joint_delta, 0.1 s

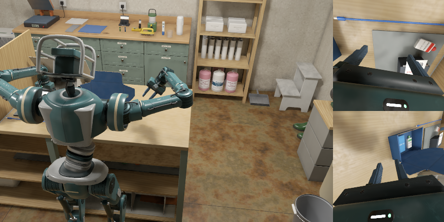R joints 106 69 -106 96 -52 74 -160, 454 -279 213, 0 58 -82, -1 82 58, 35. L joints 107 65 -116 97 97 -78 19, 462 369 133, 1 -1 -100, 18 98 -1, 110. Torso joints 437. Base. Camera -1090 -533 1156, 83 7 -56, 10 -99 3

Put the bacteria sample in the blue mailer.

R500499500500500500500500 L492533508432497488383500 B500500500
